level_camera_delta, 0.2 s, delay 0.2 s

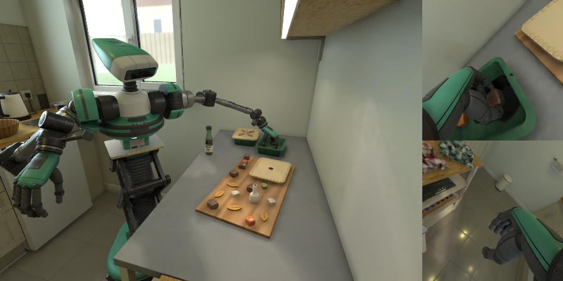R -424 363 462, 0 100 0, -10 0 -99, 40, tips 15 19 124, 21 74 125, 4 74 126, -12 75 122, -27 77 109. L 354 510 1181, 0 100 0, -90 0 44, 26, tips 15 -18 125, 15 -75 126, 6 -43 73, -10 -41 64, -22 -40 57. Base. Camera 540, 0 36 93, 100 0 0

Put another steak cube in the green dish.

R500500500500500500501t500499500i500500501m500500500r500500500l500500500 L500488500500500500501t500500500i500500500m500500500r500501502l501501502 B500500500
